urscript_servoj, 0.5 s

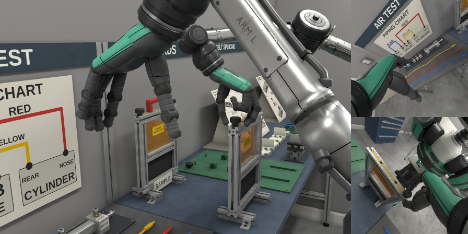R joints 125 -7 -116 58 152 -116 -144, 399 44 278, 0 0 -100, -92 -40 0, 35, tips 15 22 124, 24 72 125, 6 72 125, -10 40 66, -22 39 60. L joints 11 78 40 109 83 -102 12, 381 459 359, 0 0 -100, -100 0 0, 96, tips 15 12 123, 21 -106 124, 4 -106 125, -13 -107 122, -28 -104 102. Torso joints 295. Base. Camera 105 806 465, 51 -83 -21, -85 -52 -2
servoj([2.1837, -0.1266, -2.0276, 1.0076, 2.6601, -2.0159, -2.5200]) # right
rq_move(161) # right
set_thumb([0.015, 0.022, 0.124]) # right
set_index([0.024, 0.072, 0.125]) # right
set_middle([0.006, 0.072, 0.125]) # right
set_ring([-0.010, 0.040, 0.066]) # right
set_little([-0.022, 0.039, 0.060]) # right
servoj([0.1893, 1.3587, 0.7006, 1.9095, 1.4499, -1.7816, 0.2022]) # left
rq_move(0) # left
set_thumb([0.015, 0.012, 0.123]) # left
set_index([0.021, -0.106, 0.124]) # left
set_middle([0.004, -0.106, 0.125]) # left
set_ring([-0.013, -0.107, 0.122]) # left
set_little([-0.028, -0.104, 0.102]) # left
set_torso([0.295])
set_base([0.000, 0.000, 0.0000])

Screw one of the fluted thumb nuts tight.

servoj([2.1833, -0.1259, -2.0260, 1.0093, 2.6588, -2.0150, -2.5172]) # right
rq_move(202) # right
set_thumb([0.015, 0.029, 0.124]) # right
set_index([0.024, 0.063, 0.125]) # right
set_middle([0.006, 0.063, 0.125]) # right
set_ring([-0.010, 0.040, 0.065]) # right
set_little([-0.021, 0.039, 0.060]) # right
set_base([0.000, 0.000, 0.0004])
